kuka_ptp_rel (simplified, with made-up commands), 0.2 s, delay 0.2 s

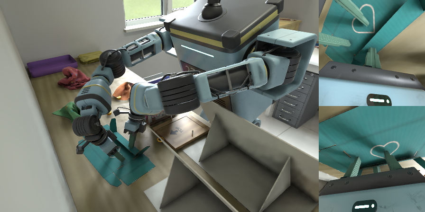R joints 100 8 -107 58 -72 86 -137, 488 -73 817, -42 -3 -91, 8 -100 0, 70. L joints 110 -8 -119 92 -111 68 -124, 416 -81 820, 31 4 -95, -75 -60 -27, 0. Torso joints 453. Base. Camera 671 549 1434, -46 -71 -54, -83 56 -4

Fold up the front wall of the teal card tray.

; hold
